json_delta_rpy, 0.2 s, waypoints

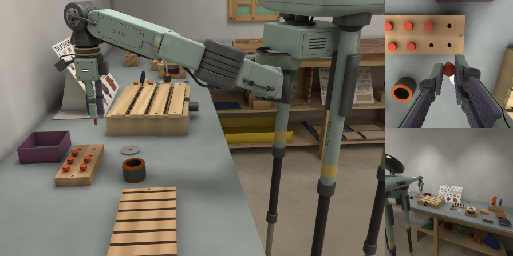R 769 -21 141, 1 0 -100, -27 -96 0, 16. Base. Camera 794 921 455, -28 -88 -38, -95 31 -1

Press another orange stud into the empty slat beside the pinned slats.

{"arm": {"position": {"x": -31.9, "y": -45.1, "z": 4.0}, "rotation": {"roll": -0.2, "pitch": 0.5, "yaw": -0.3}, "grip": 0.00}, "base": {"forward": 0.0, "left": -0.2, "turn_left": 0.0}}
